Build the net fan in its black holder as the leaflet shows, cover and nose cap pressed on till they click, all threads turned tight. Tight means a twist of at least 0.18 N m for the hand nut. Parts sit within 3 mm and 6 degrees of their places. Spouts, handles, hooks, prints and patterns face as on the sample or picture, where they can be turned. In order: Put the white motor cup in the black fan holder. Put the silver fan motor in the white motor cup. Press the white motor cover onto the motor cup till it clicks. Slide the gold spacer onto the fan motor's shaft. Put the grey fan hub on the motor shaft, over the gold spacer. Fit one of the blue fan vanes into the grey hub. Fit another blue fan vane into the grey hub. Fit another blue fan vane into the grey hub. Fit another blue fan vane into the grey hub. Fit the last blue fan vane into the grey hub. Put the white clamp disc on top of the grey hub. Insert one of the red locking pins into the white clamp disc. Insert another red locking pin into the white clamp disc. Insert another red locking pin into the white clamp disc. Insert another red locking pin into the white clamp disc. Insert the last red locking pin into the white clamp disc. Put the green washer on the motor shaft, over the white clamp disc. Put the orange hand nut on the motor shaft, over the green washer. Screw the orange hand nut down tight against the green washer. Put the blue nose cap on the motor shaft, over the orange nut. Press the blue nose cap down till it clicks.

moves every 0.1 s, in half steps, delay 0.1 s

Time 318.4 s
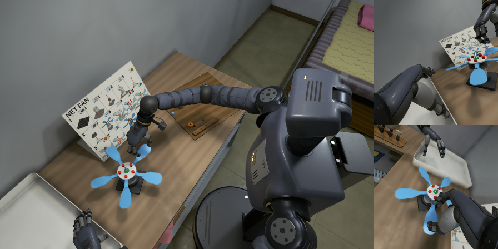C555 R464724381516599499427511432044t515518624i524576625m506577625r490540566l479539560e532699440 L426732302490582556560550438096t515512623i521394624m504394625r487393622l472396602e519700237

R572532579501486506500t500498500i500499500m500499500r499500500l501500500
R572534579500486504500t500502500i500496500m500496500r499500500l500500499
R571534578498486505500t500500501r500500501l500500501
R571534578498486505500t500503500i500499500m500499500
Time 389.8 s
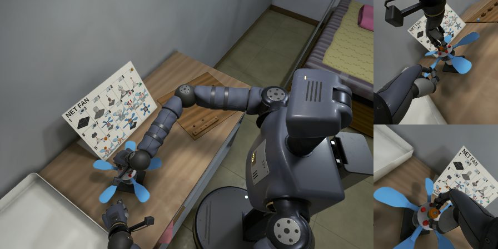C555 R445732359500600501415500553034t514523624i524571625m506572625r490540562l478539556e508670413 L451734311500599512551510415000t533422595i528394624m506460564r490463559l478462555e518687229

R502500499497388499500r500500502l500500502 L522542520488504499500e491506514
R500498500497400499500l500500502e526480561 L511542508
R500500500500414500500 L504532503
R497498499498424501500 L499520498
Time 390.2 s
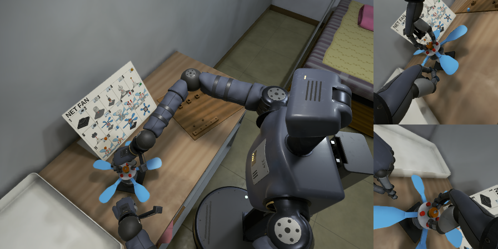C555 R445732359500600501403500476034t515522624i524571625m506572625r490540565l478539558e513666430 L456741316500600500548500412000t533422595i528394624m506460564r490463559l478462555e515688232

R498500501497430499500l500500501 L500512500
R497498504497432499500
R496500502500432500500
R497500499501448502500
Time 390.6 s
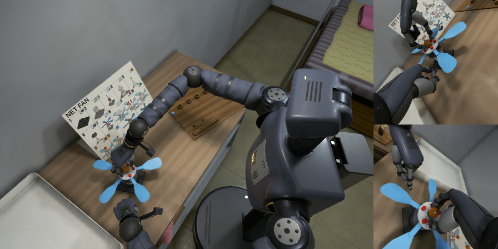C555 R445732359500600500428500430034t515522624i524571625m506572625r490540566l478539559e515667433 L456744316500600500548500412000t533422595i528394624m506460564r490463559l478462555e516689233

R501500497498472501500 L499500498
R502500499500492500500
hold
hold
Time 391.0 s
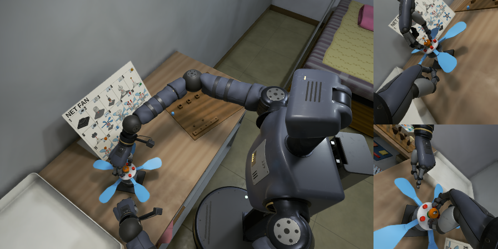C555 R445732359500600500447500415034t515522624i524571625m506572625r490540566l478539560e515670432 L456744316500600501548500412000t533422595i528394624m506460564r490463559l478462555e516689233

Rt500507500i500492500m500492500
R500500500500502500500t500511500i500488500m500489500
Rt500508500i500495500m500493500
Rt501509497i499496498m500498498l501500499
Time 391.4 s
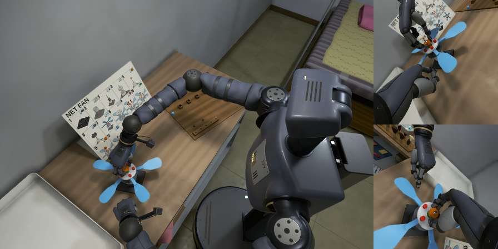C555 R445732359500600500447500415027t515526624i524567626m506567625r490540566l478539560e515670432 L456744316500600501548500412000t533422595i528394624m506460564r490463559l478462555e516689233

R501500502t502524491i498490495m499492495r500500497l501500497
Rt504535484i497482493m499484492
Rr500500497l501500497
Rt504534485i497480493m499482492r500500497l500500498
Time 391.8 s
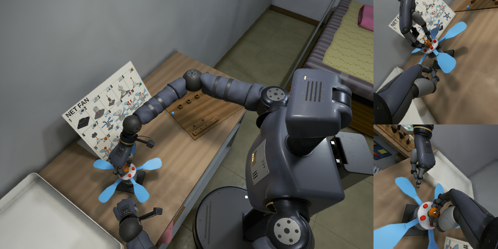C555 R445732359500600500446500416020t515530623i524565625m506565624r490540563l479539557e515670432 L456744316500600501548500412000t533422595i528394624m506460564r490463559l478462555e516689233

R500496500t504533485l500500498
Rm500483493r500500497l500500498
R500496500
Rt504534484r500501497l500501498
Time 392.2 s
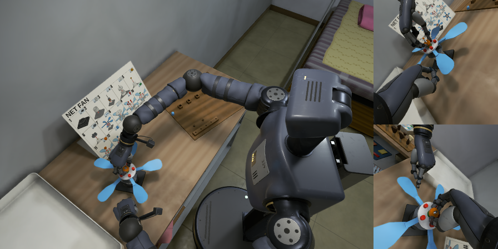C555 R445732359500600500447500415019t515530624i524564625m505564624r491540560l479539554e515670432 L456744316500600501548500412000t533422595i528394624m506460564r490463559l478462555e516689233

hold
hold
R500498500500508500500r499501499l500501499e498486501
R500500500500520500500
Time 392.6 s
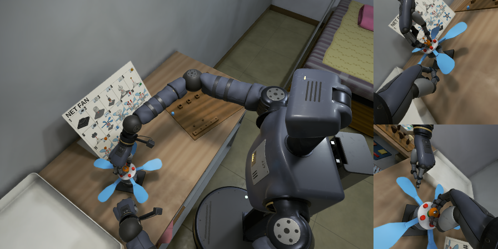C555 R445732359500600500446500416019t515530623i524565625m506565625r491541558l479540553e515670432 L456744316500600501548500412000t533422595i528394624m506460564r490463559l478462555e516689233

R503500501500538500500
R503502501500556500500r500501499l500501499e506494511
R502502499500568500500e504524503 Li500496497
R502502499500578500500e504546495 Li500496497
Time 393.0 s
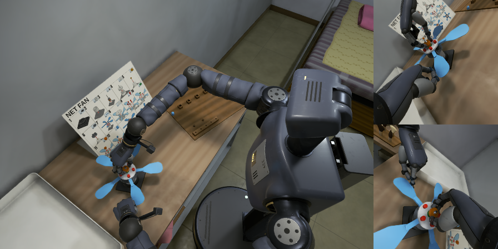C555 R445732359500600500427500432019t514530623i524565625m506565625r490542557l478541552e515667434 L456744316500600501548500413000t533422595i528394624m506460564r490463559l478462555e516689233

R500500500500580500500 Li501496497
R499500498500572500500 Li501495496
R499500498500564500500 Li501495495
R500500500500560500500
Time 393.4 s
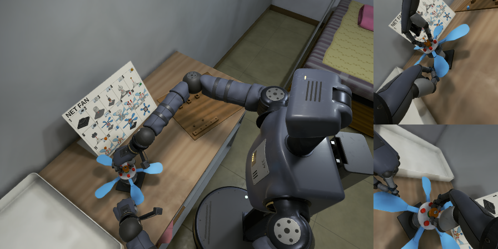C555 R445732359500600500403500474019t513530623i524564625m506565625r490542556l478542551e514673431 L456744316500600501548500413000t533422595i528393624m506460564r490463559l478462555e516689233

R500500500500558500500t509534484m499482491r500501500 Li501497497
R499500498500558500500
R499500498500546500500 Li502494497
R500500500502524499500t511535484 Li502499500
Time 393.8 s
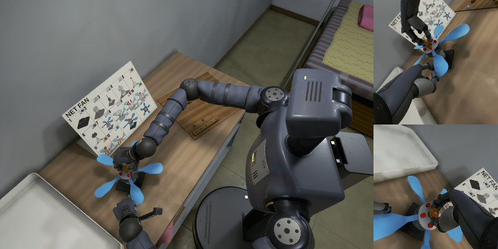C555 R445732359500600500402500522019t511530623i524563625m505565625r490543556l478542551e512676423 L456744316500600500549500413000t533422595i528389619m506460564r490463559l478462555e516689233

hold
R502500499500502500500 Li501503502
hold
R500500500t512535484
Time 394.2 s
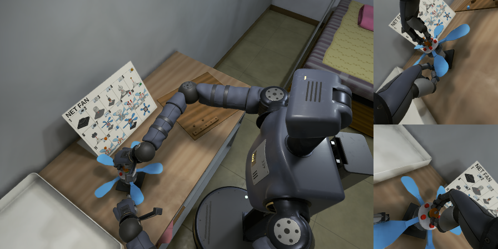C555 R445732359500600500405500532019t511530623i524563625m505565625r490543556l478542551e511676420 L456744316500600501549500413000t533422595i529388619m506460564r490463559l478462555e516689233

Li502498500
Li502499500
R499502503
Re498492501 Li501502501
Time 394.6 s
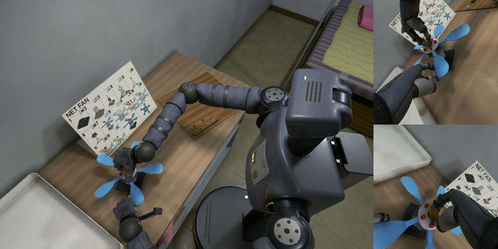C555 R445732359500600500405500532019t512530623i524563625m505565624r490543556l478542551e511676420 L456744316500600501549500413000t533422595i529388620m506460564r490463559l478462555e516689233

Rt512536483 Li501502501
Li501502501
Li501502501
R500502500500502500500
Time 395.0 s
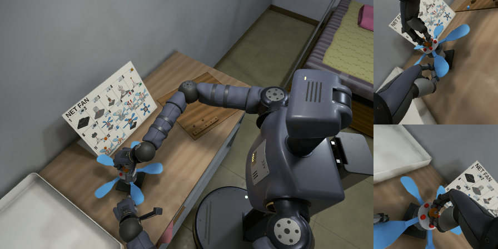C555 R445732359500600500405500532019t513530624i524563625m505565624r490543556l478542551e510675420 L456744316500600501549500413000t533422595i529389621m506460564r490463559l478462555e516689233

R500502500500516500500 Li501502501
R500502500500534500500
R498502501500544500500
R499502498502542499500
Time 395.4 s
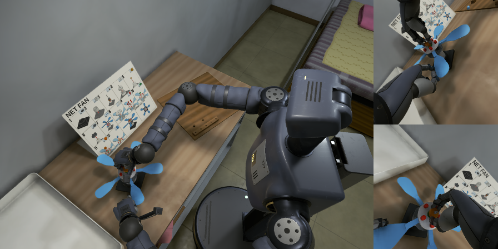C555 R445732359500600500408500539019t514530624i524563625m505564624r490543556l478542551e510676418 L456744316500600501549500413000t533422595i529390621m506460564r490463559l478462555e516689233

R500502500502528499500
hold
R499502503500504500500
hold
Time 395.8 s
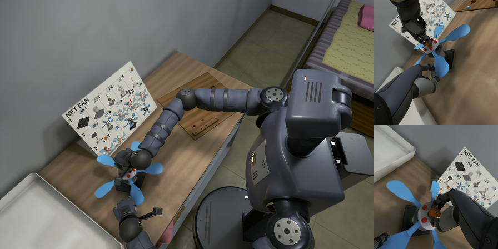C555 R445732359500600500420500559019t514530624i524563625m505564624r490543556l478542551e508677412 L456744316500600501549500413000t533422595i529391622m506460564r490463559l478462555e516689233

R500502500
hold
R500502500500492500500
R500502500500480500500 Li501500500
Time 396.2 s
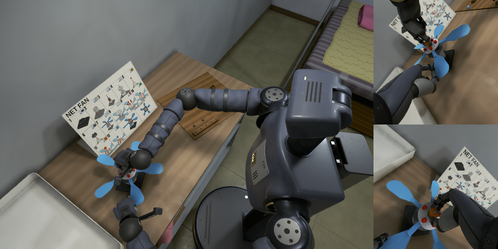C555 R445732359500600500419500559019t514530624i524563625m505564624r490543556l478542551e508677412 L456744316500600501549500413000t533422595i529391622m506460564r490463559l478462555e516689233

R499502503500474500500
R500502500500474500500t511536483m500484493
R500502500500482500500
hold
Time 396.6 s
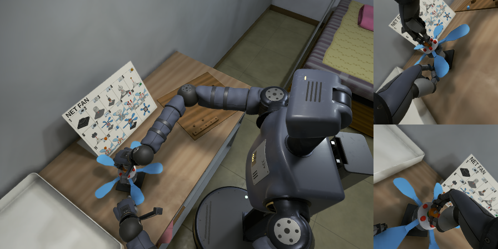C555 R445732359500600500411500545019t517529624i524564625m505563624r490543556l478542551e510677417 L456744316500600501549500413000t533422595i529390622m506460564r490463559l478462555e516689233

Rt506536483i497480493m500486494
hold
hold
hold
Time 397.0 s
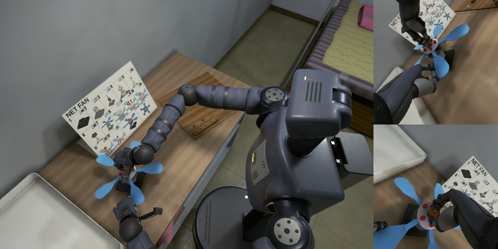C555 R445732359500600500409500542019t519530624i525564625m506563624r490543556l478542551e510677418 L456744316500600501549500413000t533422595i529390622m506460564r490463559l478462555e516689233

Rt504529488i496483494m500488495 L495500498
R499500498t501512497i498494498m500495498 L488496495
Rt500499500i500501500m500501500e500494500 L493476483
Rt500498500i501502500m500502500 L500456470501500502500
R502500499t500498500i501503500m500503500 L490452460512496501500i499500500
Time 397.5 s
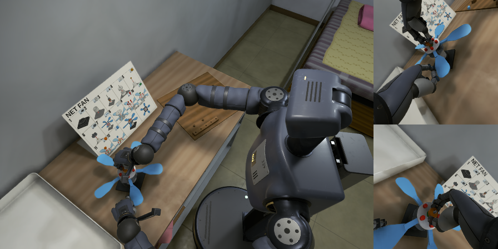C555 R445732359500600500409500542022t518528624i525565625m506564624r490543556l478542551e510676417 L454742314500600500548500412000t533422595i530391622m506460564r490463559l478462555e516688232

R502496499t500497500i500504500m500504500 L475460457522494499500
R500490500t499493500i499506500m500508500r500500503l500500502 L459478461530492500500
R498486501t498494500m500507501r500499504l501498505 L447492469534490500500
R498482501t498497500m500503501r500496505l501497504 L443498474537488501500
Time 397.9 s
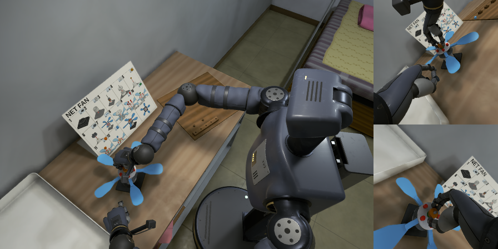C555 R445731359500600500409500542031t518524624i525570625m506570624r490543557l478542551e510676417 L450734307500599514552512415000t533422595i529391622m506460564r490463559l478462555e520686226

R500480500r500498505l500498504 L440498478536488503500
R502480499t499500500r500501504l500500503 L440498482535490506500
R500480500r500501503l500500503 L442496486535490506500
R500480500 L443496492532490505500
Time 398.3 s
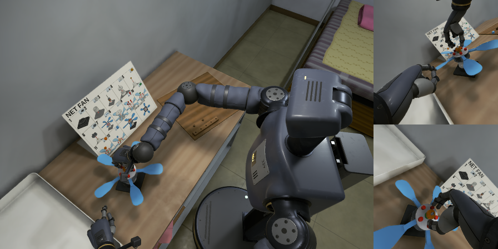C555 R445728359500600500410500543037t516521624i524573625m506573625r490540563l478539557e509674418 L439733303496593537557532424000t533422595i529391622m506460564r490463559l478462555e521693229

R501482502r500499501 L447496494526492506500
R501490502i499500500r500499501l501500501 L468498499515496503500
L489498501505498502500
L498498501
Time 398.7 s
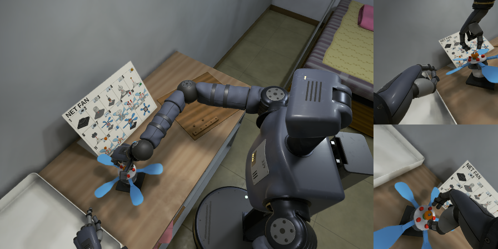C555 R445724359500600500409500542037t516521624i524573625m506573625r490540565l479539559e509672418 L427732302490582556560550437000t533422595i529391622m506460564r490463559l478462555e519700237

hold
hold
hold
R508488514m500499500
